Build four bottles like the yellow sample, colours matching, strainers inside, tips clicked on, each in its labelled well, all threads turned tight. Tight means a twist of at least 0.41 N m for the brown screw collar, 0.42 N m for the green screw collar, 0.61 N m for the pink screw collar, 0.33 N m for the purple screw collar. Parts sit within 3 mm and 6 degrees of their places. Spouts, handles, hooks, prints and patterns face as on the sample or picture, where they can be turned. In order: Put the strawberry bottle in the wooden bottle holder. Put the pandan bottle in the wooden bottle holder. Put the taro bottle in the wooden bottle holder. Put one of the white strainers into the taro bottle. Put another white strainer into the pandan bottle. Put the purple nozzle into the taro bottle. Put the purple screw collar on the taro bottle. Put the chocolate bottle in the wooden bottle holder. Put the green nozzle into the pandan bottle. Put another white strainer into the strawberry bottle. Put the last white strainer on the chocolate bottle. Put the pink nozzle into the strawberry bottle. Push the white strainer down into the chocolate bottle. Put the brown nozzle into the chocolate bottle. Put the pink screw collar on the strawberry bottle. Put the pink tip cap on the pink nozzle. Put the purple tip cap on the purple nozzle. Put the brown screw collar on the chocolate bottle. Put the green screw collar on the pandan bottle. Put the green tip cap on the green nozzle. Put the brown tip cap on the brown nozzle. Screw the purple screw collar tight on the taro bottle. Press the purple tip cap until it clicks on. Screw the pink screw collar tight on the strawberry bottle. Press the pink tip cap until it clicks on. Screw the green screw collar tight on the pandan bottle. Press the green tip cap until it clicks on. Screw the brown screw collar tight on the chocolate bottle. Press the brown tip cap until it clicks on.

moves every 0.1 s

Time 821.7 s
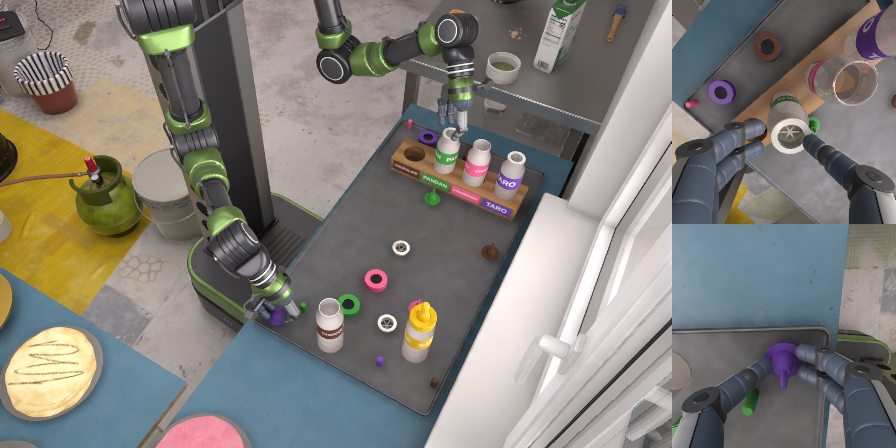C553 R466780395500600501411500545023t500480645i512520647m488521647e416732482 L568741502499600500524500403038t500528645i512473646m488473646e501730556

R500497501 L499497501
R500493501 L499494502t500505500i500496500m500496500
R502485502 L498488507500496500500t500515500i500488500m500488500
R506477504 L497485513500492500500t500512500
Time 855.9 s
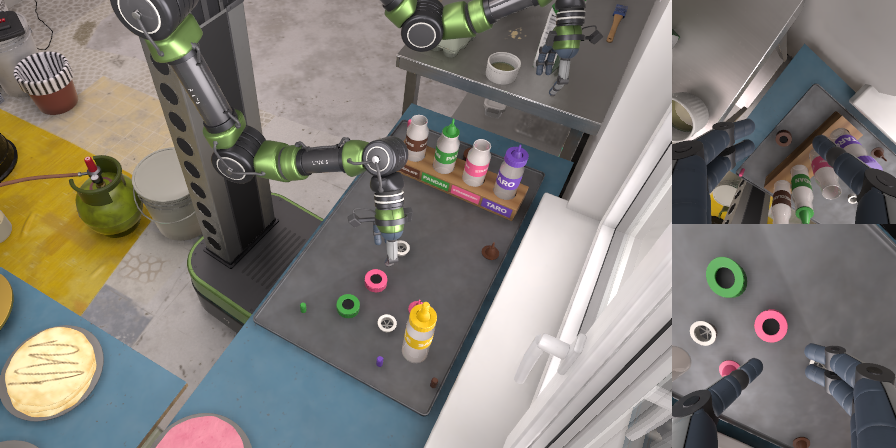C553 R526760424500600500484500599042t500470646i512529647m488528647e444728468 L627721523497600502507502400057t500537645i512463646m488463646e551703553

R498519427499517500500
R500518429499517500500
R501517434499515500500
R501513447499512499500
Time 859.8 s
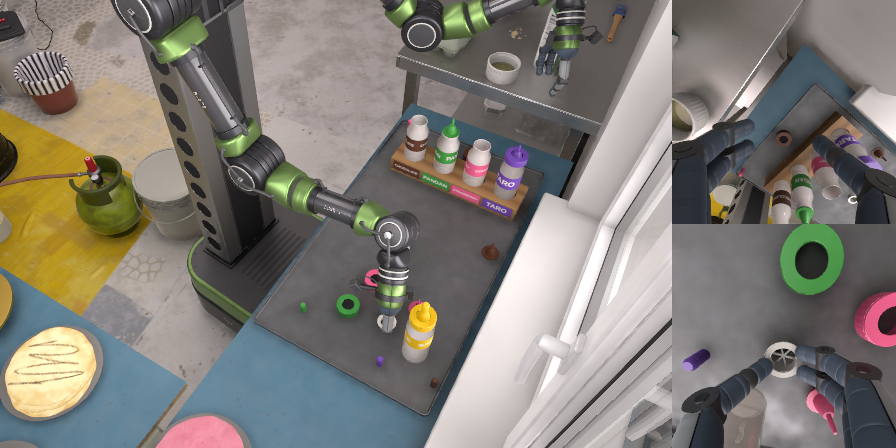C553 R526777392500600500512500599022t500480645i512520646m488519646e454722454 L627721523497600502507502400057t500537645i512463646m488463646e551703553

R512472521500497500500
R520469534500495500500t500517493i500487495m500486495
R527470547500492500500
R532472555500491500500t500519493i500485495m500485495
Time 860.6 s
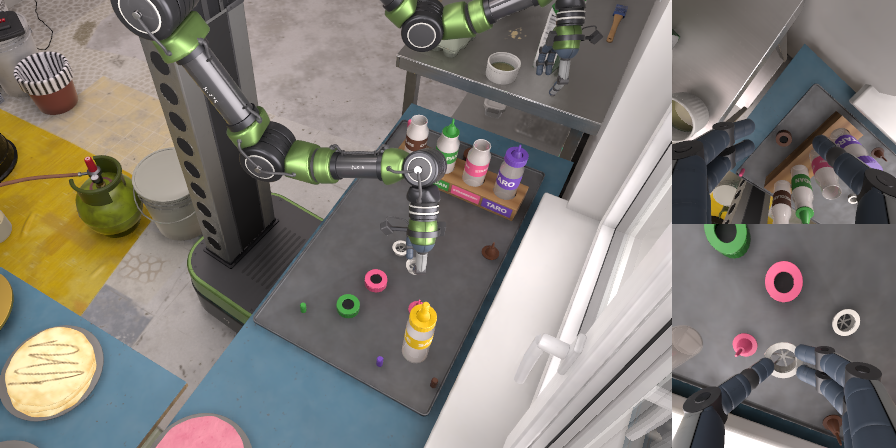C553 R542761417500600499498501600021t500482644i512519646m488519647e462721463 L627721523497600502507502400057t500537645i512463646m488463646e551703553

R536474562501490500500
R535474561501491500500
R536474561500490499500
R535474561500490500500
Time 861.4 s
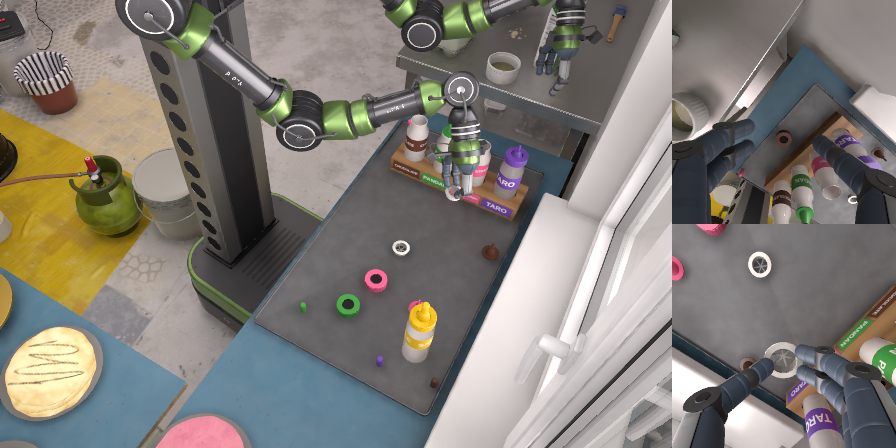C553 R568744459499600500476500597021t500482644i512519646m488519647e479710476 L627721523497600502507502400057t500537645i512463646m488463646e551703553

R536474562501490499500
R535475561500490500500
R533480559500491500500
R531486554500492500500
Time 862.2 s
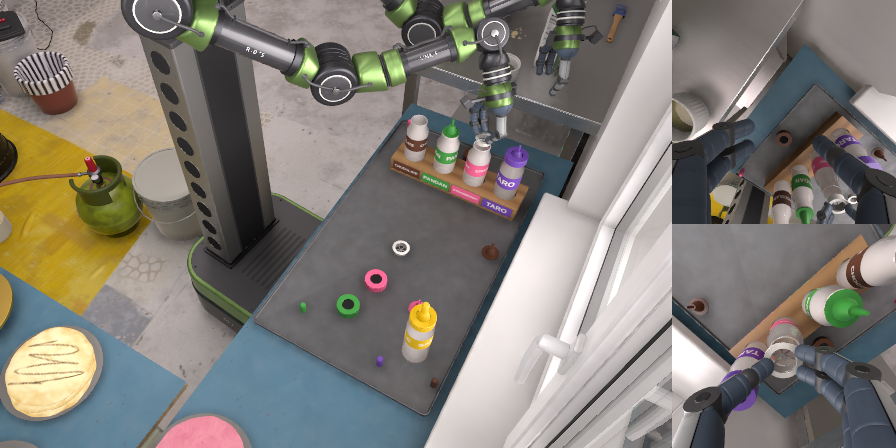C553 R586735490500600500460500592021t500482644i512519646m488519647e495691491 L627721523497600502507502400057t500537645i512463646m488463646e551703553

R500499502
hold
hold
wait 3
R497498499
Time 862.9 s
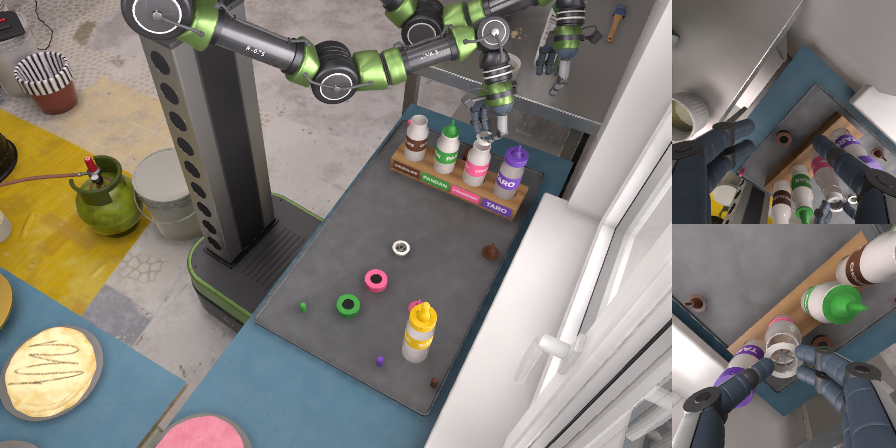C553 R587735492500600500459500591021t500482644i512519646m488519647e495691491 L627721523497600502507502400057t500537645i512463646m488463646e551703553

hold
hold
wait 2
R498501499
R498503499
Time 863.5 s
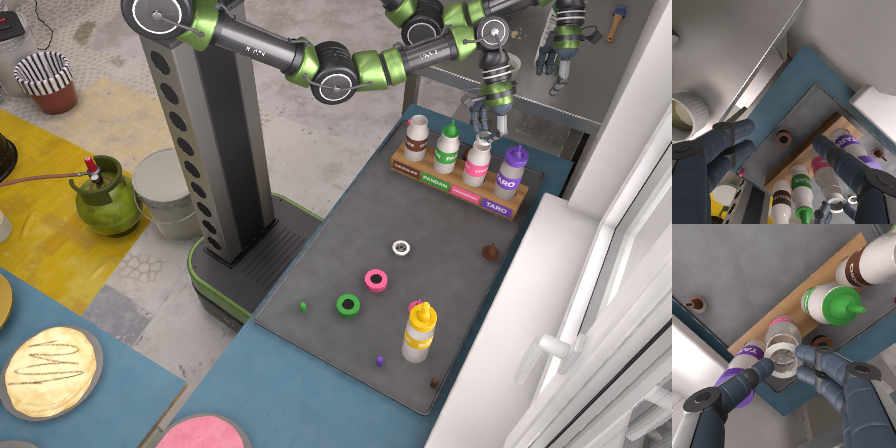C553 R587735491500600500459500591021t500482644i512519646m488519647e495691491 L627721523497600502507502400057t500537645i512463646m488463646e551703553

R498507499
R497509499
R497511499500500501500
R498512499
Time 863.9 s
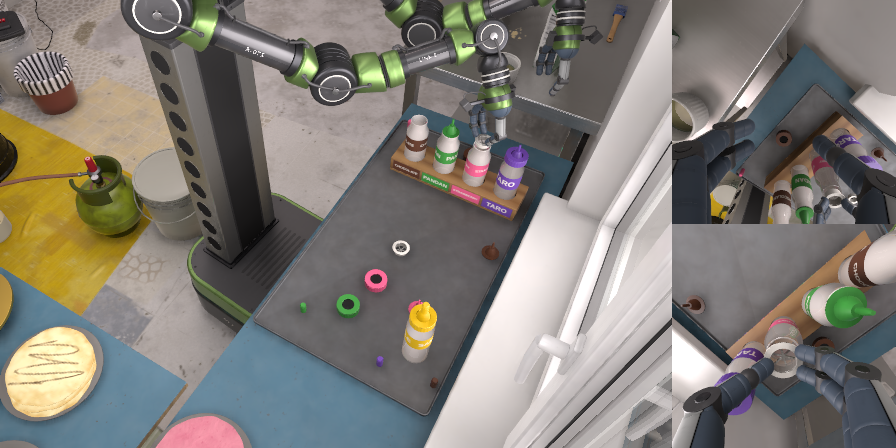C553 R586738491500600500459500591021t500482644i512519646m488519647e494692491 L627721523497600502507502400057t500537645i512463646m488463646e551703553

R498510500
R498508500t500520491
R498504500t500514495i500489496m500488496
Rt500501499i500499499m500499499 Lt500496500i500504500m500504500
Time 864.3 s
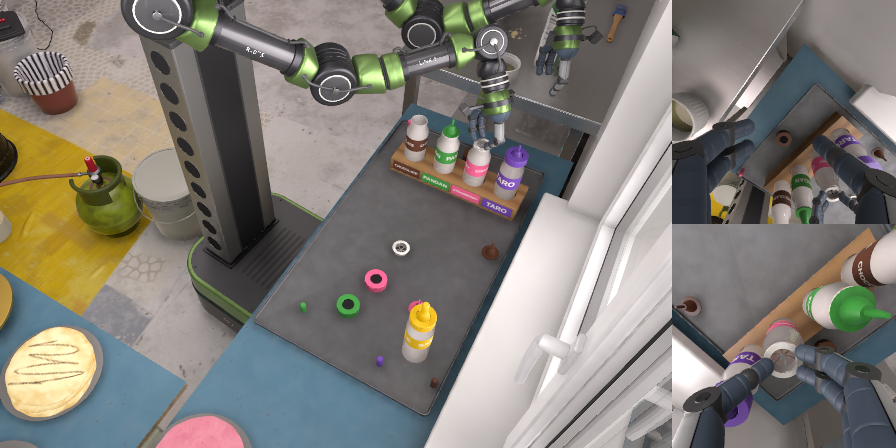C553 R586741491499600500459500591021t500482644i512519646m488519647e494692491 L627721523497600502507502400057t500537645i512463646m488463646e551703553

Rt500492501i500507500m500506500 L494499497500501500500t500495500i500505500m500505500
Rt500490501i500508500m500508500 L489501492500502500500
R498496499t500489501i500508500m500509500 L480504483500504500500t500495500i500505500m500505500
R498493498t500495500i500504500m500504500 L471507474500506500500t500498500i500501500m500501500
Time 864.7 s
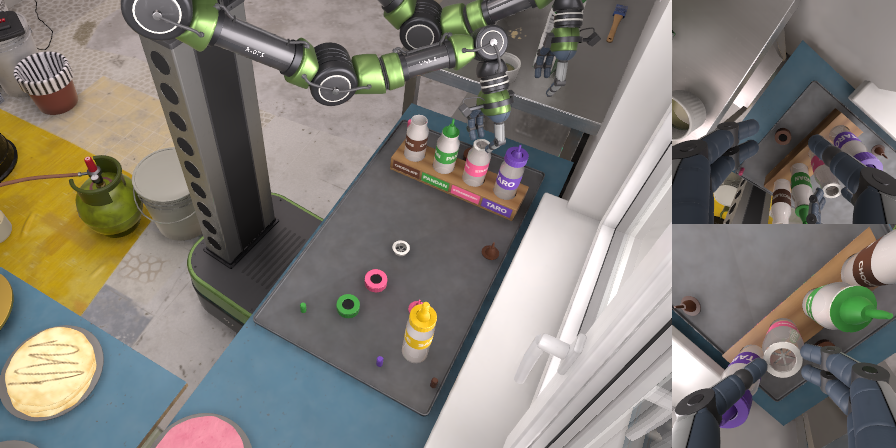C553 R586741491499600500459500591036t500473645i512526646m488526647e494692491 L625722521497600502505502400048t500533645i512468646m488468646e549704552

R495488491t500499500 L460510465499509500500t500491498i500507499m500507499
R490485482 L451512457499511499500t500497500i500502500m500502500
R483483467500499499500 L446514453499512499500t500490498i500508499m500508499
R477484454500497500500 L443515451500512499500t500503501i500499501m500499501
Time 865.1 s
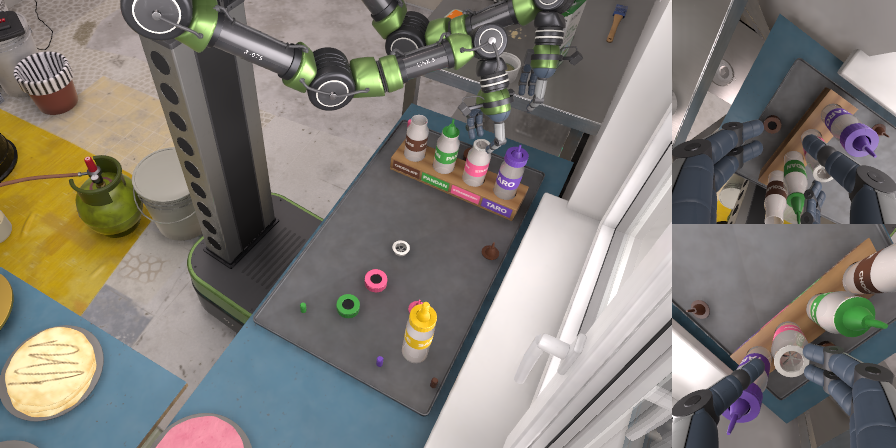C553 R585738488499600500459500591038t500472645i512527646m488527646e493695489 L613725511498600502496501400039t500527644i512472646m488472646e540711548

R472485442500496500500 L443515450500512500500
R469487436500496500500 L443515450500512500500i500497501
R468488433500496500500 L444516450499512500500
R467488432500496500500 L444517451499512500500
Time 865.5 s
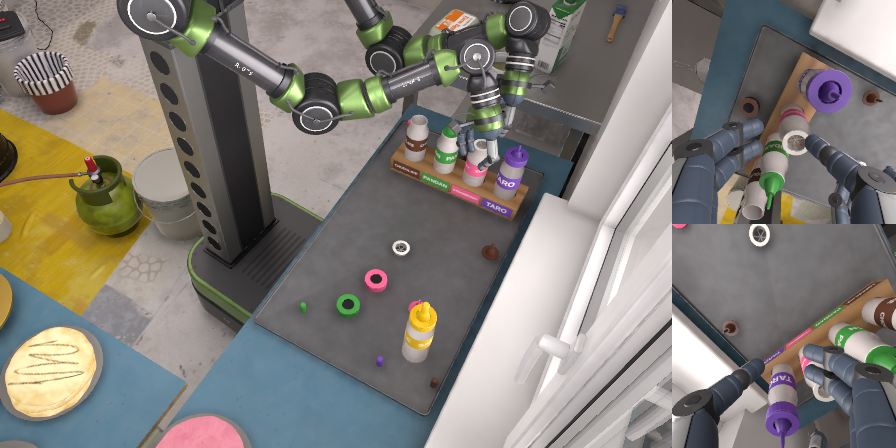C553 R577733470500600500456500590038t500472645i512527646m488527646e486704479 L596730495499600502483502402041t500530645i512471647m488471647e530717543

R467488432500496500500 L444519451499512500500
R467488432500496500500 L445522452499512500500
R467488432500496500500 L446527453499512500500
R467488431500496500500 L448531454499511500500
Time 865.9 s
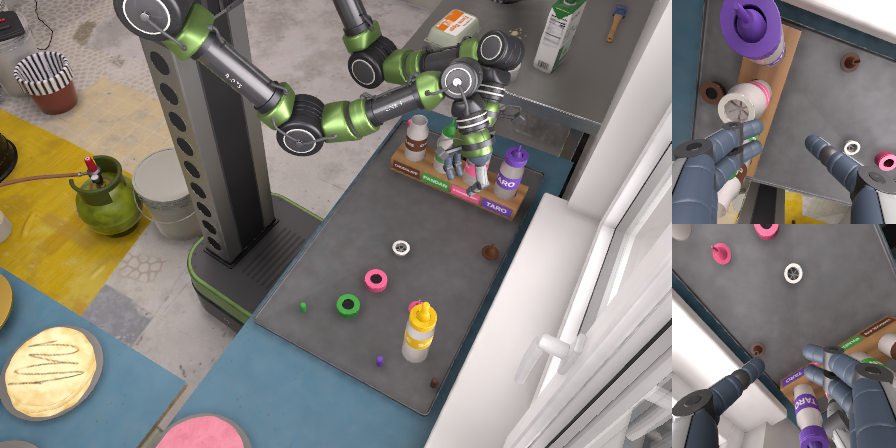C553 R567729448500600501452499587038t500472645i512527646m488527646e479710469 L578737479499600501470501405042t500530645i512471647m488471647e520721539

R467488431500496500500 L449535455499511500500
R467488431499496500500 L450537456499511500500
R467488432499496500500 L451538457499511500500
R468489433499497500500 L451538457499511500500
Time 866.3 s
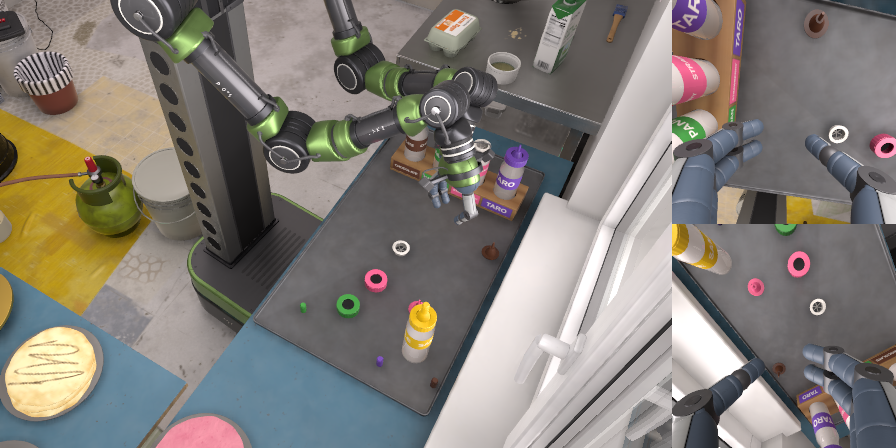C553 R556726426500600501448499585038t500472645i512527646m488527646e474712460 L562748464500600501458501409042t500530645i512471647m488471647e511723536

R470489437500497500500 L451539458499510500500
R473490444500497500500 L452538458499510500500
R479492457 L457534462499509500500
R485494471499498500500 L463529468499508500500
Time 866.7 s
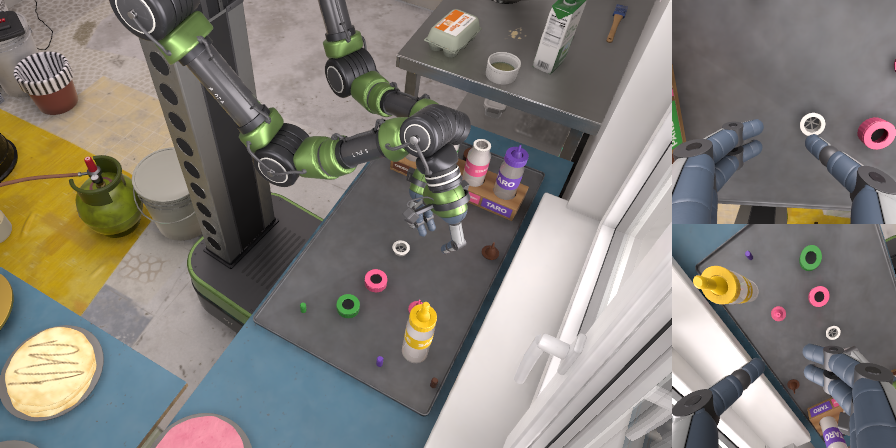C553 R546722404500600501444499583038t500472645i512527646m488527646e471712451 L545762449500600501447501415042t500530645i512471647m488471647e506723533

R492496485 L472521476499506500500
R496498494 L480515485499504500500
L489508492
R499499501500500500500
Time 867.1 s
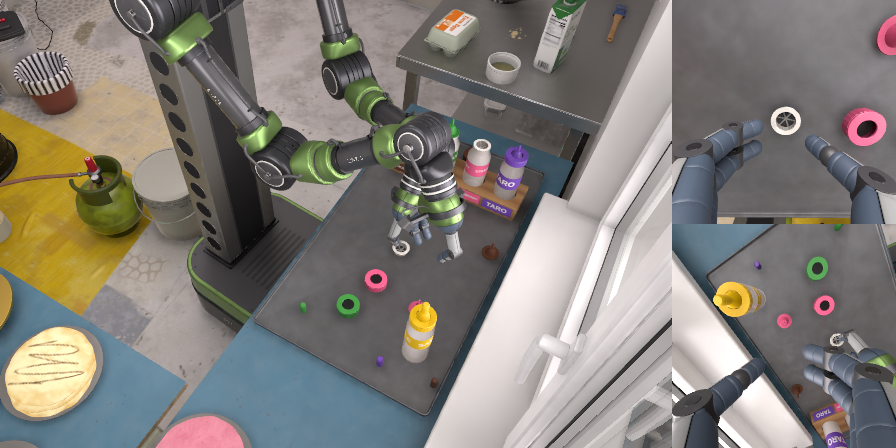C553 R544722400500600500443500582038t500472645i512527646m488527646e470712449 L538768442500600500442500418042t500530645i512471647m488471647e504723530

hold
hold
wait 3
R500499502 L501499502
R501499502
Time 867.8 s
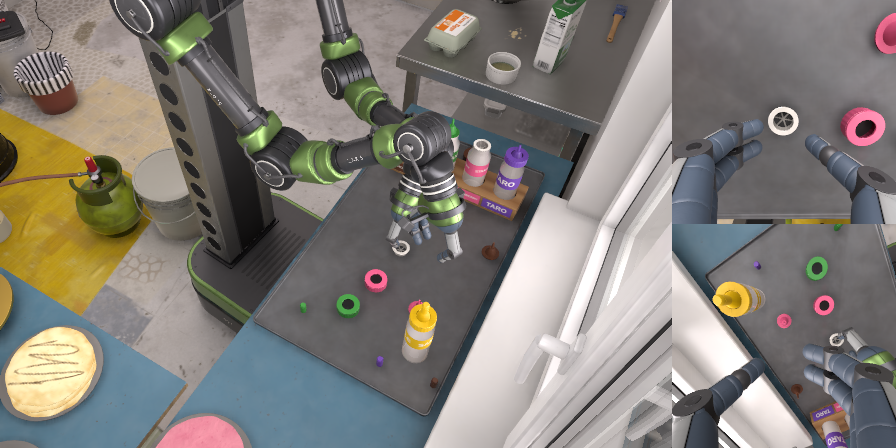C553 R544722400500600500443500582038t500472645i512527646m488527646e470712449 L537769442500600500442500419042t500530645i512471647m488471647e504723530

hold
hold
hold
R499505501t500498500i500502500m500501500 L499505501
R499512501 L499511501500501500500
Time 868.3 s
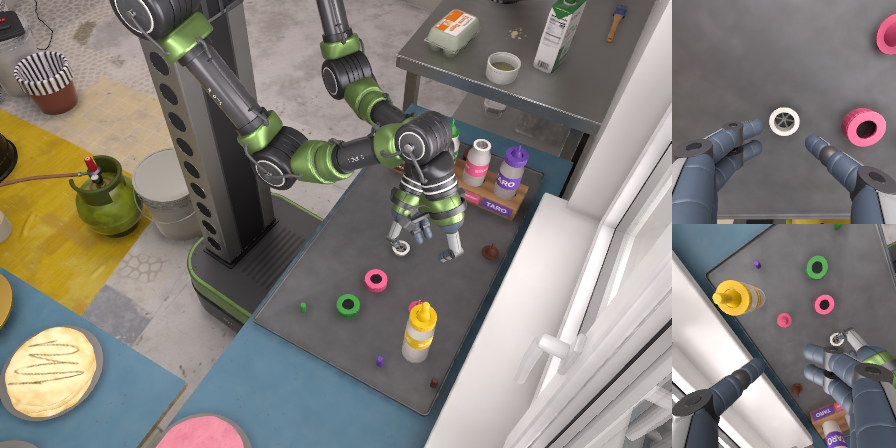C553 R545722400500600500443500583039t500472645i512527646m488527646e470712449 L538769442500600500442500419042t500530645i512471647m488471647e504723530

R499527501 L499521501
R499540501m500501500 L499527501
R499555501 L499526501
R498565501 L499520501500500499500
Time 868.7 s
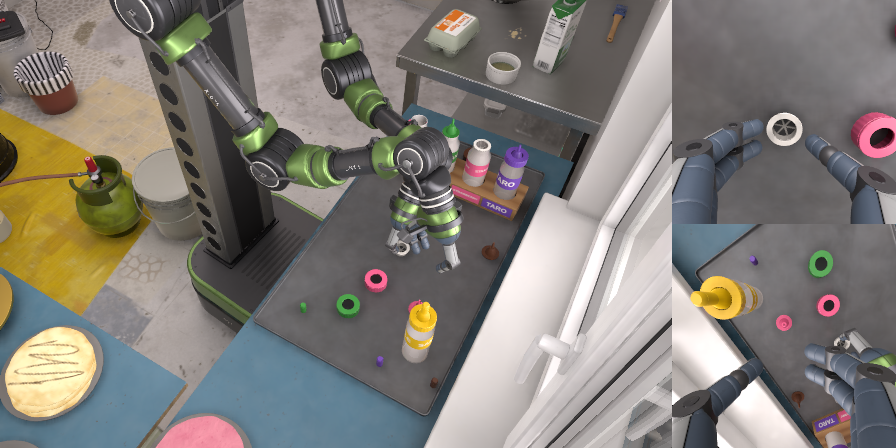C553 R545733400500600500443500582041t500470645i512529646m488528646e466715451 L537776442500600500441500419042t500530645i512471647m488471647e504723531

R498571501 L500511501
R498573501 Lt500496500i500504500m500505500
R498568502 Lt500488500i500512500m500513500
R499560502 L499500501500501500500i500512500
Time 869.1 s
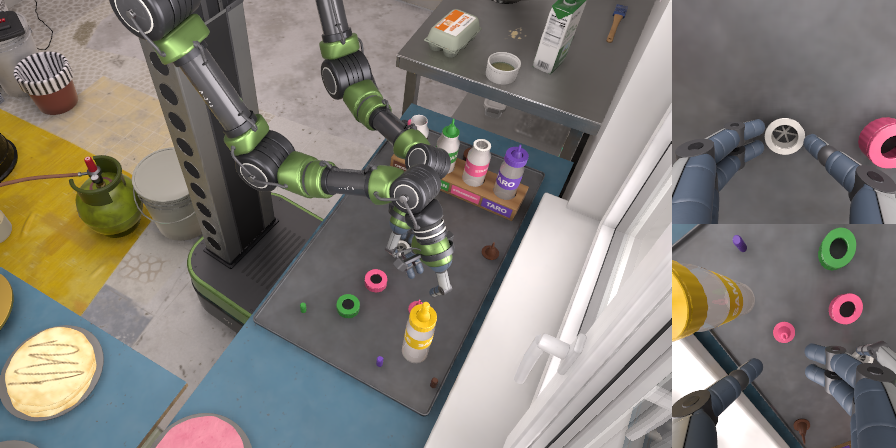C553 R544756400499600500444499583042t500470645i512529646m488528646e460720454 L538779442500600500441500419035t500526645i512474647m488475647e504723531

R499544502 Lt500492500i500508500m500504500
R499530501 Lt500497498i500502498m500503498
R499516501 Lt500493498i500506498m500507498
L500501501t500493498i500506498m500508498
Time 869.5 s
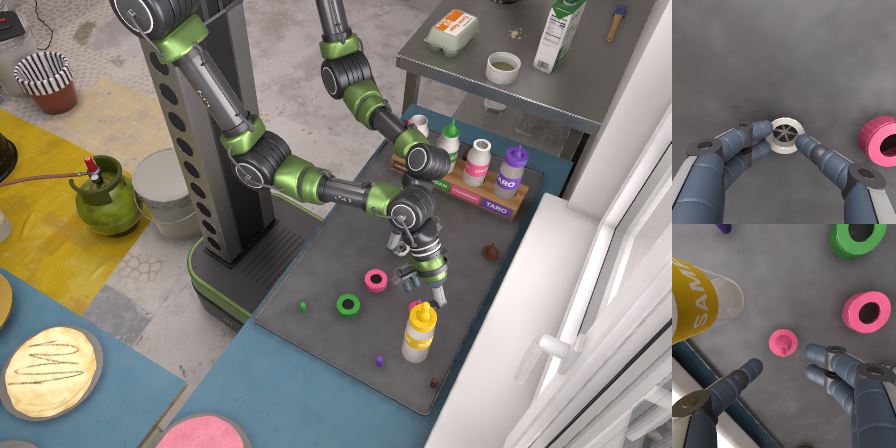C553 R544768401500600500443499582042t500470645i512529646m488528646e458721455 L537779442500600500441500420023t500520645i512481646m488480646e504723531

L500500501500501500500t500492498i500507499m500508498
Lt500491497i500507498m500508498
Li500508498m500509498
Lt500490496m500509497
Lt500489496i500509497m500510497
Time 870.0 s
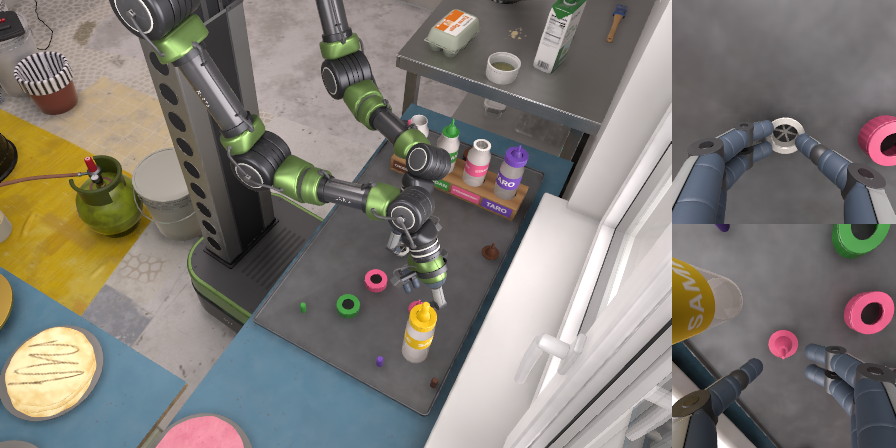C553 R544769401500600500443500582042t500470645i512529646m488528646e458721455 L538779442500600500440500420022t500520645i512481647m488481647e504723531

hold
L499498501t500487496i500510497m500511497
L499494501
L500485504500499500500t500485495i500512496m500512496
L501476509500497500500
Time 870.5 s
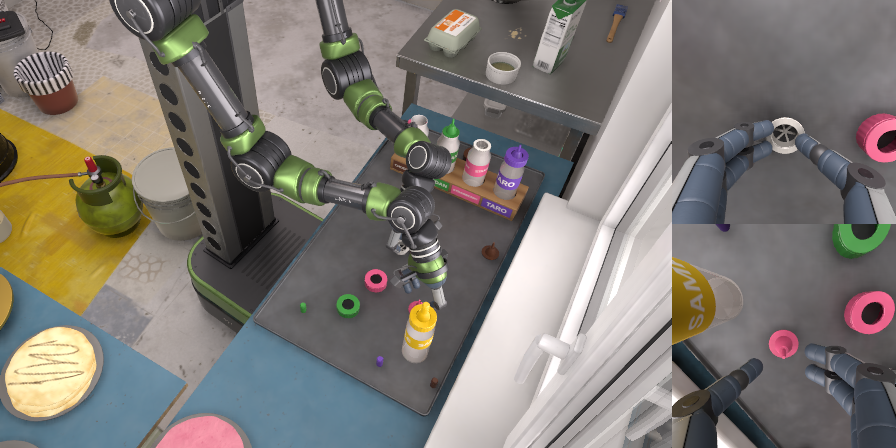C553 R544769401500600500443500582042t500470645i512529646m488528646e458721455 L537778442500600500440500420022t500520645i512481647m488481647e504723531

L503467521499493500500t500484494i500513495m500514495
L505462534500489500500t500483493i500514495
L508459547500484500500t500482493m500515495
L510458556500480500500
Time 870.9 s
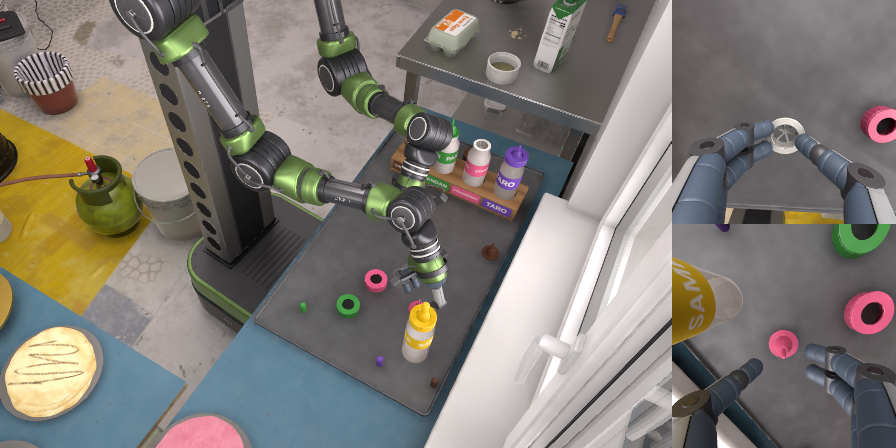C553 R544769401500600500443500582042t500470645i512529646m488528646e458721455 L539766451500600500448500414021t500520645i512482647m488482647e502726538

L511459562500478500500t500481492i500515494m500516494
L511459564500477500500
L510459564501477500500t500480491i500516493m500517493
L510459564501477500500
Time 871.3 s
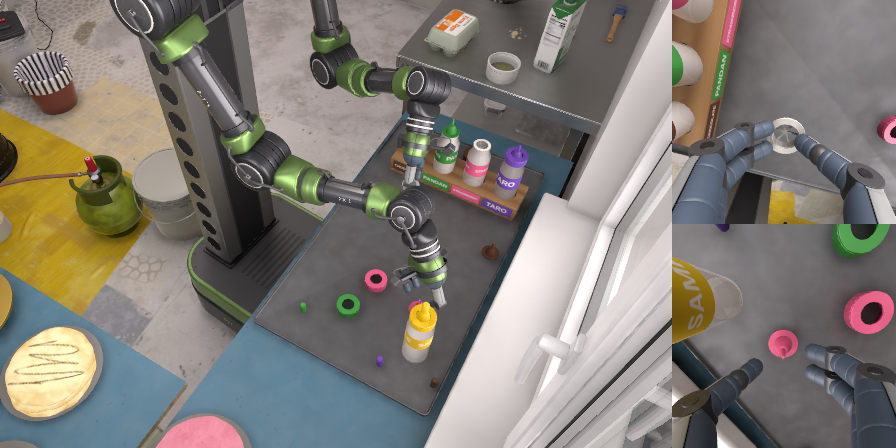C553 R544769401500600500443500582042t500470645i512529646m488528646e458721455 L543752473500600499474499403020t500519645i512482647m488482647e497730550

L511459564501477500500t500479490i500517493m500518492
L511460564501477500500
L511461564501477500500
L511465564501477500500
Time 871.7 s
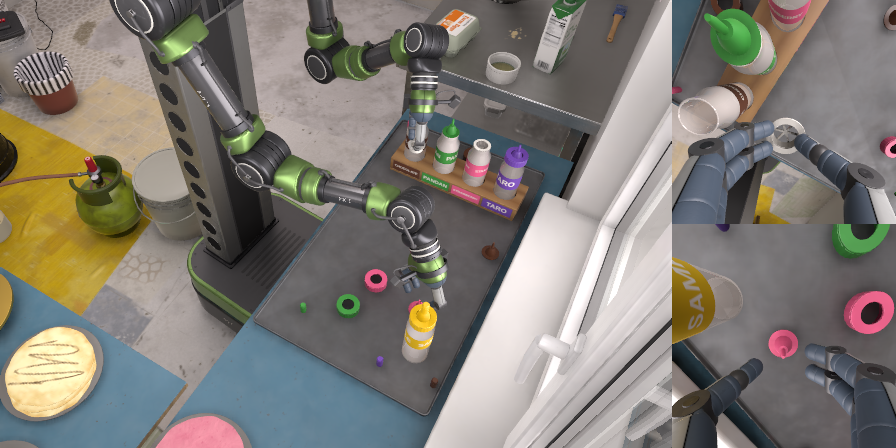C553 R544769401500600500443500582042t500470645i512529646m488528646e458721455 L547739493500600499499499400020t500519645i512482647m488482647e493731557

L510475561501478500500
L510485555501480500500
L507496543501484500500
L505502530501489500500
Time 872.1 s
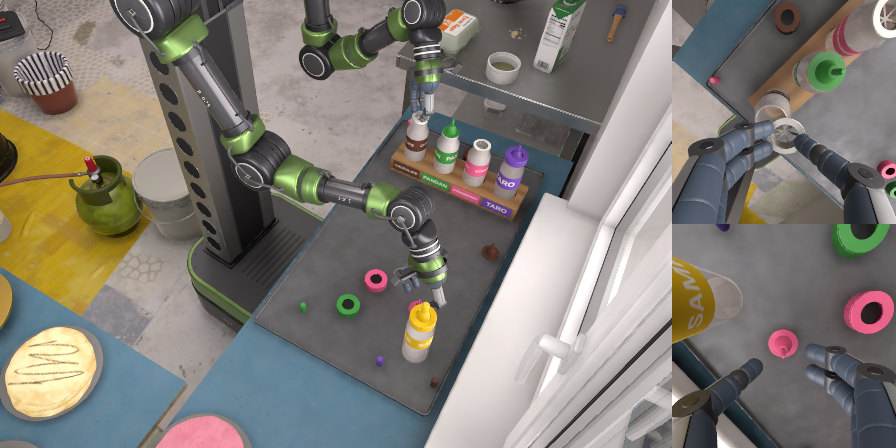C553 R544769401500600500443500582042t500470645i512529646m488528646e458721455 L550734510500600499521499402020t500519645i512482647m488482647e489732562

L502504517
hold
hold
hold
hold
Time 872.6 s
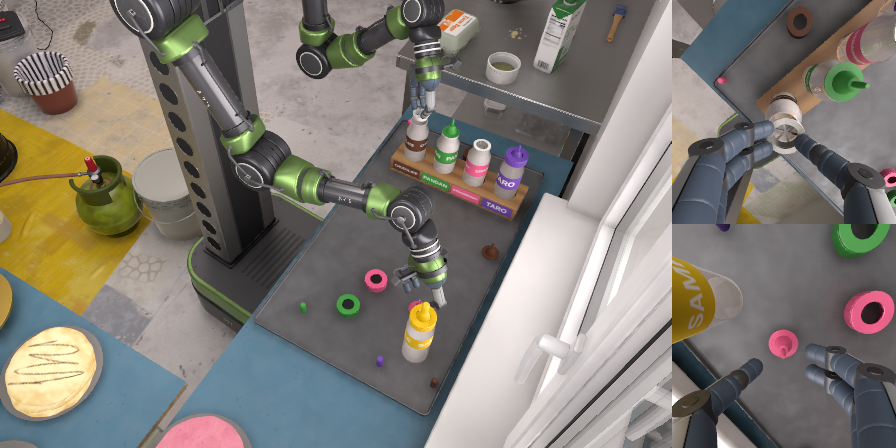C553 R544769401500600500443500582042t500470645i512529646m488528646e458721455 L551735513500600500524500403020t500519645i512482647m488482647e487732564

hold
hold
L499500500
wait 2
R499503500 L498501501
R499507500 L498503501
R499515499500501500500 L498506501
R498521499 L498509501
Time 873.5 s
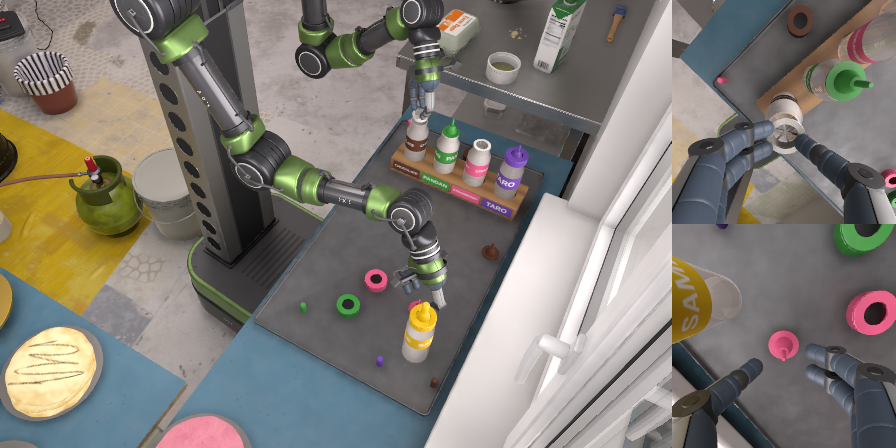C553 R544770401500600500443500582042t500470645i512529646m488528646e458721455 L550736513500600500524500403020t500519645i512482647m488482647e486732564

R498525499 L498511501
R499524500 L498512501
R499519500 L499510501
R499513500 L499510501t500479491m500518493
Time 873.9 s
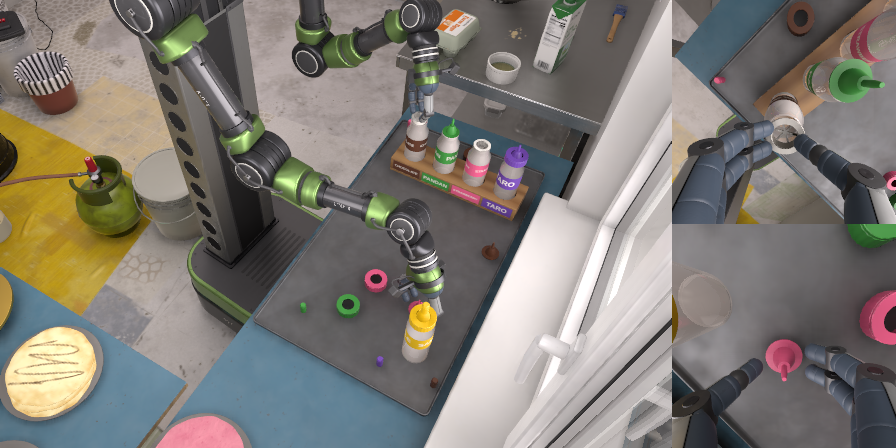C553 R544778400500600500444499583042t500470645i512529646m488528646e458721455 L550738513501600500524500403020t500519644i512481647m488481647e484732565

R500507500 Lt500486495i500512495m500513495
Rt500504500i500497500m500496500 L499509501501500501500t500499500i500501499m500502499
Rt500512500i500489500m500488500 Lt500509502i500494500m500494500
Ri500489500 Lt500511503i500493500m500493501
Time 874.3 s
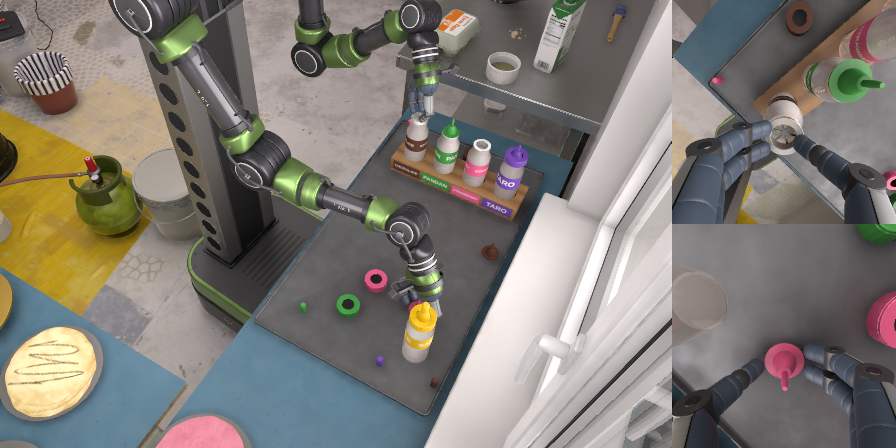C553 R544780400500600500444500583035t500474645i512526646m488525647e458721455 L550739513501600499524499403021t500517643i512479647m488479646e484732566

R500499501499501499500t500510500i500489500m500490500 L499506502t500513503i500492500m500492500
Rt500505498i500497499m500496499 L500503502t500515504m500495500
R499500501500501500500t500512495i500492497m500490496 L505495502t500512503i500498500m500499500
Rt500520490i500486494m500484493 L512481501501501500500t500502501
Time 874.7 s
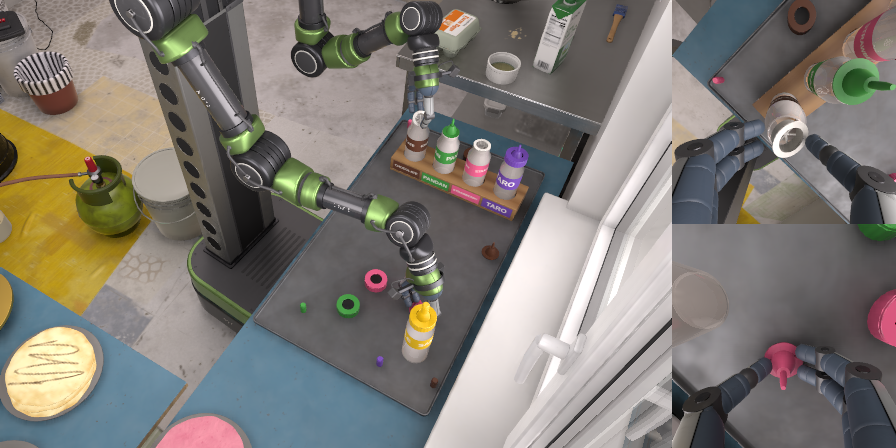C553 R544780400500600500445501583023t500480645i512520647m488520647e458721456 L550740513500600500524500403041t500530646i512472647m488472646e484732565

L523471500500502500500t500497499i500501500
Rt500518492i500487495m500485494 L534467499500503500500t500495499
Rt500513495i500490497m500488496 L548468499500504500500
R500500500500501500500i500490496 L559471499500504500500
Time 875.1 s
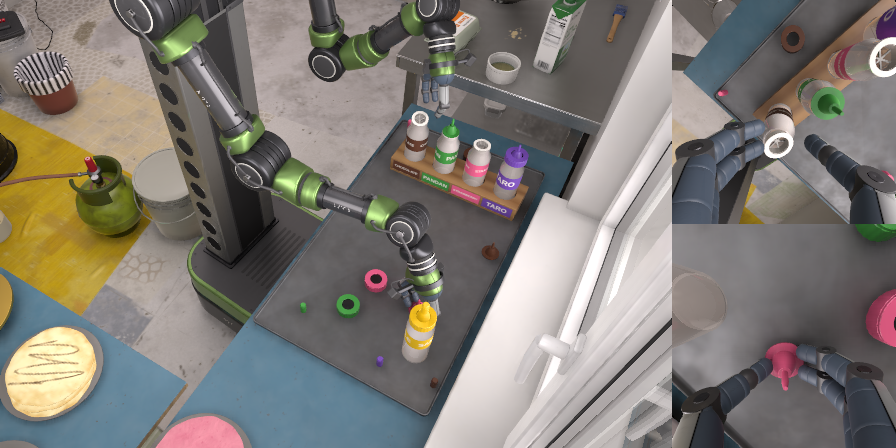C553 R544780400500600500445500584023t500480644i512521646m488521647e458721455 L558732513500600500522500402039t500529646i512473647m488473647e497731559

L567478499500504500500
R500499500 L571483499500505500500
R499497500 L573488499500505500500
R499493501t500515494i500488496m500486495 L574491499499505499500
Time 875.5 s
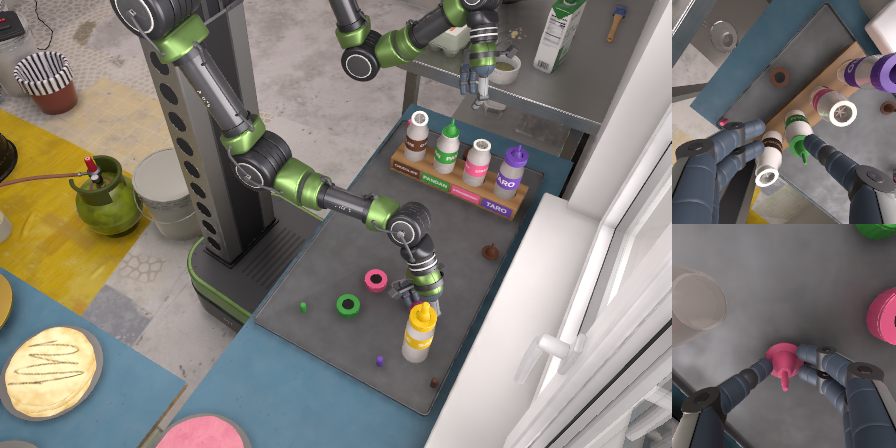C553 R544780400500600500446500584023t500480645i512521646m488521647e458721455 L583725512499600500516501401038t500528645i512473647m488473647e518724553

R500486504t500513495i500490497m500488496 L573492498499505499500
R503478509 L571493499499505499500
R508471520 L564493499500505499500
R514466532 L555494499500504499500
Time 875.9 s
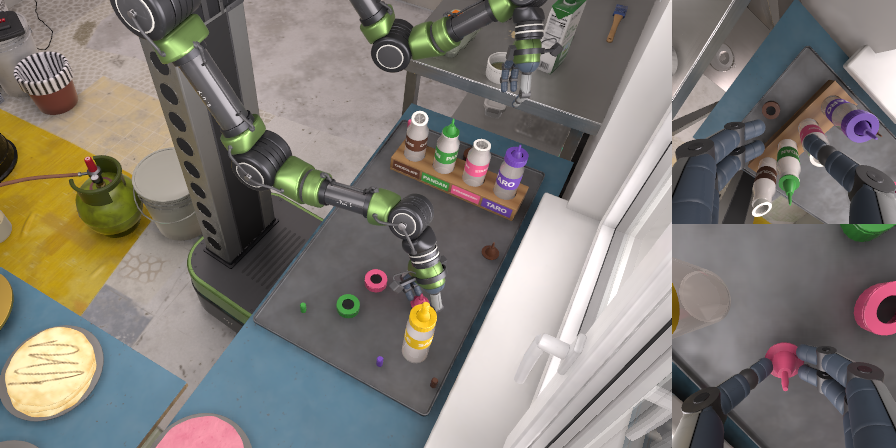C553 R545776402500600500446500584023t500480645i512521646m488521647e458721456 L604723512499600500511500401038t500528645i512473647m488473647e536715550

R520465545 L540496499
R524466554 L527497500
R526467560 L513498500500501499500
R527468562 L505498500
